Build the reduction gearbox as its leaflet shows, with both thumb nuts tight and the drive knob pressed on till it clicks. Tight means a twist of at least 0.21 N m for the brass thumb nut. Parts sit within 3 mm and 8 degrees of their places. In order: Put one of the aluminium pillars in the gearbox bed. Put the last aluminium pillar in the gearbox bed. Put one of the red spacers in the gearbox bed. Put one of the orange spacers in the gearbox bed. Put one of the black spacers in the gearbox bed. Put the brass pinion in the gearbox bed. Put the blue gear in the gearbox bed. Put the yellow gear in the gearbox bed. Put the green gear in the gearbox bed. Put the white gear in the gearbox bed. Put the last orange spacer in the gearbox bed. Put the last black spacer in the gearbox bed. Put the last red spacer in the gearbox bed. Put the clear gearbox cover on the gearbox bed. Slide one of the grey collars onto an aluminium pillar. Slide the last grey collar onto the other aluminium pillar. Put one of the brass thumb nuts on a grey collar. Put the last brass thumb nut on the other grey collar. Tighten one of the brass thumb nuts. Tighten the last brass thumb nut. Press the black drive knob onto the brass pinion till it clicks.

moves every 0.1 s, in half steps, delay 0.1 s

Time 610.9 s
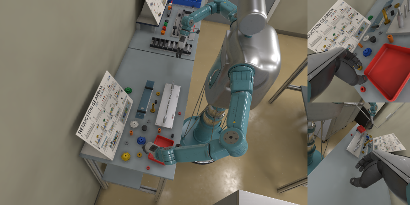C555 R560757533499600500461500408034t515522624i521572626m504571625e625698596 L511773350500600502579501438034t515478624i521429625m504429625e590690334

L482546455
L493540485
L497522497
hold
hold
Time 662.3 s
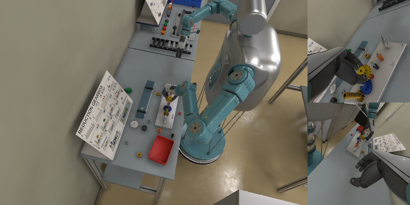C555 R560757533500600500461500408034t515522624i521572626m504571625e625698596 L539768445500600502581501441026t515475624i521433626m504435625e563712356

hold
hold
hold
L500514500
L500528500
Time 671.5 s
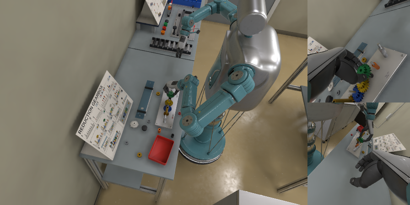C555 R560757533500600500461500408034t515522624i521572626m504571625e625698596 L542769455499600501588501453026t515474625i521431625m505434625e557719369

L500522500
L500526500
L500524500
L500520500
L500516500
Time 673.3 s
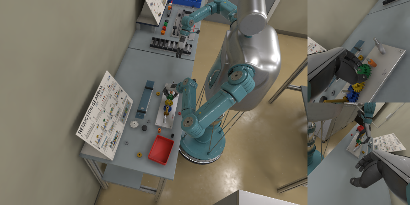C555 R560757533500600500461500408034t515522624i521572626m504571625e625698596 L542776455501600502588500452028t515475625i521430625m505433625e559721369

L500494500t500502500i500498500m500497500
L500482500t500507500i500494500m500494500
L495468497t500508500i500493500m500491500
L478456482i500495500
L457454463500502500500i500499500e496448462
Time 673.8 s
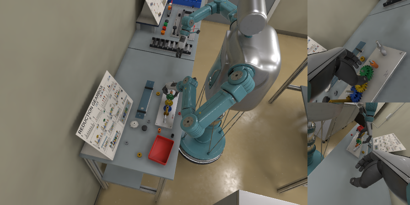C555 R560757533500600500461500408034t515522624i521572626m504571625e625698596 L541771454501600502588500452043t515482625i521423625m505425625e558720368

L441478446500506500500e507444447
L429504438500506500500e517452447
L424520433500506500500
L422520433500506500500
L424522433500506500500
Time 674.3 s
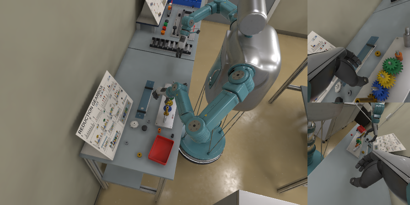C555 R560757533500600500461500408034t515522624i521572626m504571625e625698596 L524770439501600501585500448046t515484625i521423625m505423625e560707357

L422520433500506502500
L424522433498506502500
L424522433498506500500
L424520433500506500500
L424520433500506500500
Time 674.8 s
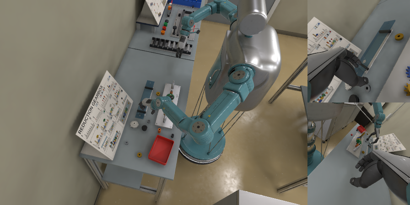C555 R560757533500600500461500408034t515522624i521572626m504571625e625698596 L503775422501600501582500443046t515484625i521423625m505423625e562702352

L424522435498506502500
L429520440
L446516453500504500500e481496517
L464508467
L482504485
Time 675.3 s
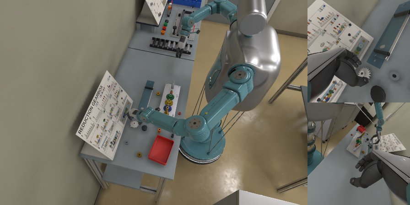C555 R560757533500600500461500408034t515522624i521572626m504571625e625698596 L486780407501600501579500439046t515484625i521423625m505423625e558701355

L495502495
hold
hold
L500512502498500502500t500496500i500502500m500503500
L498522502t500493500i500505500m500505500
L498524502498500500500
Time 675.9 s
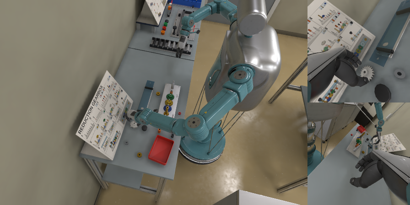C555 R560757533500600500461500408034t515522624i521572626m504571625e625698596 L484781406500600500579500439045t515483625i521423625m505423625e557701356

L500520500t500495500i500504500m500505500
L500514500t500495500i500504500m500505500
L500508500t500495500i500504500m500505500
Lt500495500i500504500m500505500
Lt500495500i500504500m500505500
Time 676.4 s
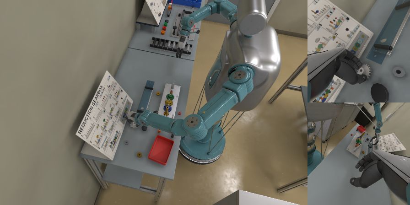C555 R560757533500600500461500408034t515522624i521572626m504571625e625698596 L484786406500600499579500439029t515475625i521430625m505431625e557703358

Lt500495500i500504500m500505500
Lt500495500i500504500m499505500
Lt500495500i500502500m499505500
Lt500494499i500499500m500505500
Lt500494499m500505500
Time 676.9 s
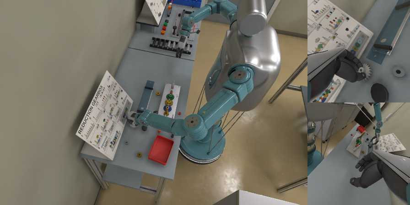C555 R560757533500600500461500408034t515522624i521572626m504571625e625698596 L484786406500600499579500439016t515468625i521436625m504438625e557703358

Lt500499500i500498500m500505500
Lt500497499i500502500m500501499
Lt500493498i500505499m500502498
Lt501490497i500507499
L500498500
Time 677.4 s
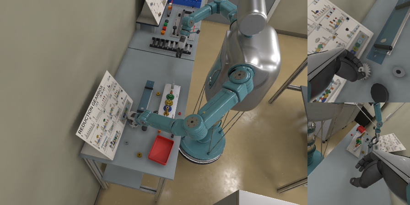C555 R560757533500600500461500408034t515522624i521572626m504571625e625698596 L484786406500600499579500439013t515466624i521435625m504441625e557703358

L500484500t500493498i500504499
L500464502t500495498
L510438510
L526422523
L545432543500498500500t500493498
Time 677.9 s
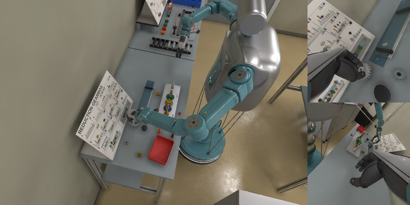C555 R560757533500600500461500408034t515522624i521572626m504571625e625698596 L485779407500600499579500439012t515465624i522436625m504441625e558700356

L561456562500496500500t500492498
L571476572500496500500i499504499m501503499
L574488576500496500500t501491498i499505499
L576492575502496498500
L576492575502496498500e489512515
